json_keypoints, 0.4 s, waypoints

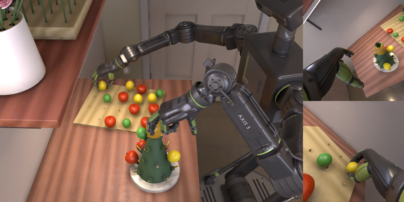R 671 -376 37, 27 -2 -96, 96 -7 27, 32, tips 15 21 124, 24 68 125, 7 69 125, -10 40 65, -21 39 59. L 471 279 362, 0 0 -100, -96 26 0, 96, tips 15 11 123, 24 -105 124, 6 -105 125, -10 -40 66, -21 -39 60. Base. Camera 623 878 1015, -11 -74 -66, -99 17 -2
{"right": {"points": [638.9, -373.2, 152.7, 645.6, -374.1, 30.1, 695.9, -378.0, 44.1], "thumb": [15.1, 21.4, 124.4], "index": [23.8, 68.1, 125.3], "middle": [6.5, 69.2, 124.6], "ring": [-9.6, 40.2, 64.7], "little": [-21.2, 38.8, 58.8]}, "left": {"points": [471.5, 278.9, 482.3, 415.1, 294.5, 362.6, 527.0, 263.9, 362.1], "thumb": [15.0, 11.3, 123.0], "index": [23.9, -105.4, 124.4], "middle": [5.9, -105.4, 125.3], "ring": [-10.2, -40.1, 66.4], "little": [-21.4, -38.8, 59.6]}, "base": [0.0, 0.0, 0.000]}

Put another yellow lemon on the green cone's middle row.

{"right": {"points": [638.0, -354.8, 192.0, 648.2, -352.3, 71.1, 683.6, -353.9, 79.5], "thumb": [16.9, 41.2, 119.8], "index": [23.0, 58.4, 123.0], "middle": [6.4, 60.2, 122.6], "ring": [-9.6, 40.1, 60.4], "little": [-20.1, 39.8, 54.5]}, "left": {"points": [471.2, 278.9, 482.4, 415.0, 294.4, 362.6, 526.9, 263.7, 362.3], "thumb": [15.0, 12.0, 123.1], "index": [23.6, -105.5, 124.3], "middle": [5.9, -105.2, 125.3], "ring": [-10.2, -40.2, 66.3], "little": [-21.0, -38.8, 59.9]}, "base": [0.0, 0.1, 0.000]}
